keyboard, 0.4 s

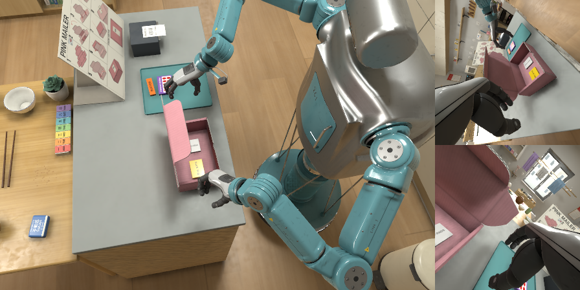R -82 970 688, -9 100 -2, -98 -10 -20, 70, tips 15 4 124, 21 89 125, 4 90 125. L 13 903 293, -35 91 -24, 57 0 -82, 30, tips 16 -24 125, 21 -69 126, 4 -70 125. Base. Camera 1907, 3 89 45, 100 -4 0

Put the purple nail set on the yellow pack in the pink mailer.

R> a55 f20 w78 i1 e1 l4 x1
